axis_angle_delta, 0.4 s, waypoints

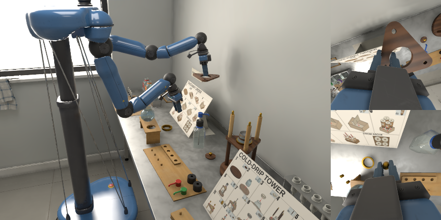R 530 -102 193, 30 8 -95, 24 -97 0, 19. L 735 -41 398, 18 -10 -98, -48 -88 0, 27. Base. Camera 8 -1479 824, 28 88 -40, 95 -30 1

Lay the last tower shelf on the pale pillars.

right position: 0.0 0.0 0.0; gripper: 0.1
left position: 0.0 -0.1 0.0; gripper: 0.0
base: 0.2 -11.5 -0.1
